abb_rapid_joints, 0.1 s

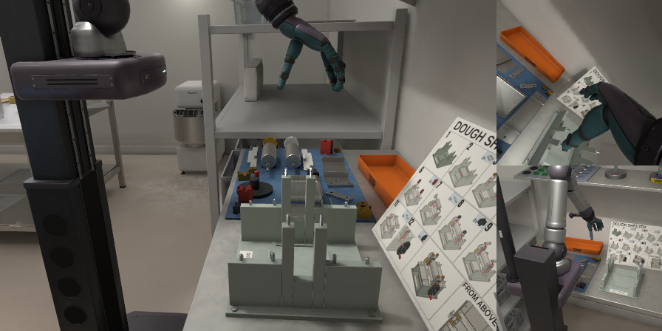R joints 1 22 -5 121 -44 2 32, 507 -40 329, -3 -17 -99, 100 6 -4, 96, tips 15 -12 123, 21 106 124, 4 106 125, -13 107 122, -28 104 102. Torso joints 880. Base. Camera 450 -843 439, -9 94 -34, 100 8 -2
MoveAbsJ [0.5,21.9,-4.7,121.2,-43.7,1.8,32.0], vmax, fine, tool0;
g_MoveTo 96.0;
Set_thumb [15.0,-12.0,123.1];
Set_index [21.1,105.7,124.2];
Set_middle [4.0,106.3,125.3];
Set_ring [-12.5,106.7,121.6];
Set_little [-28.1,104.4,102.2];
Set_torso [879.5];
Set_base [0.0,0.0,0.0];

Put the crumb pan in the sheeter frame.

MoveAbsJ [-1.8,21.4,4.8,120.0,-29.5,12.7,22.0], vmax, fine, tool0;
Set_base [-0.2,-0.1,0.0];
